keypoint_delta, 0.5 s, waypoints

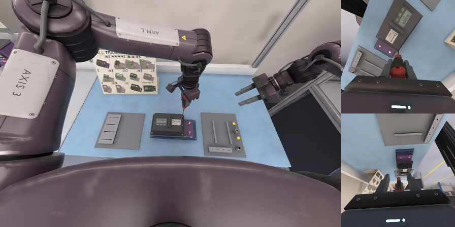R 323 429 324, -67 75 0, 0 -1 -100, 48. L 73 462 332, 0 100 0, -43 0 90, 33. Base. Head 0 60. Camera 692, 0 87 49, 100 0 0

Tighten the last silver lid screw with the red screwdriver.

R500500500 L500507500510501468490501532 B500500500
